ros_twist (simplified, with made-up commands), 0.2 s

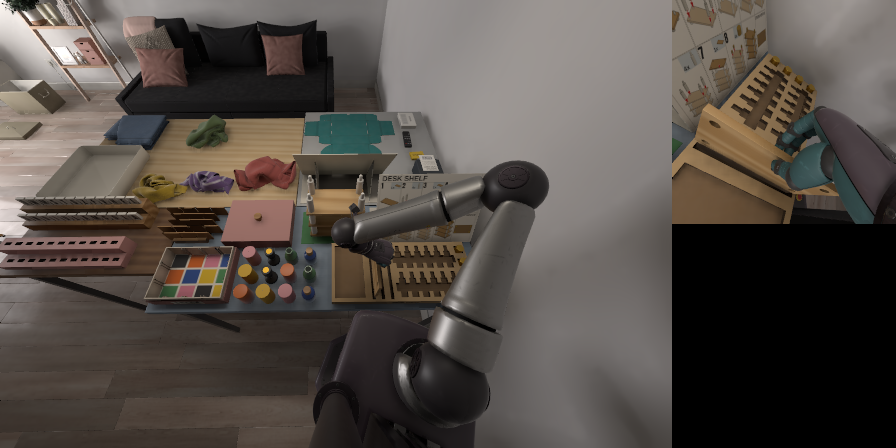R 351 171 163, 4 1 -100, 38 -92 0, 4, tips 16 37 124, 23 55 125, 6 56 125, -10 40 58, -21 38 54. Camera 7 181 869, 49 20 -84, 38 -92 0

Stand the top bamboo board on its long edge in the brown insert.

twist: {linear: {x: -0.007, y: -0.001, z: -0.031}, angular: {x: 0.11, y: 0.10, z: 0.03}}
gripper: {position: 0.000}
thumb: {thumb_x: 0.000, thumb_y: 0.000, thumb_z: 0.000}
index: {index_x: 0.000, index_y: 0.000, index_z: 0.000}
middle: {middle_x: 0.000, middle_y: 0.000, middle_z: 0.000}
ring: {ring_x: 0.000, ring_y: 0.000, ring_z: 0.000}
little: {little_x: 0.000, little_y: 0.000, little_z: 0.000}
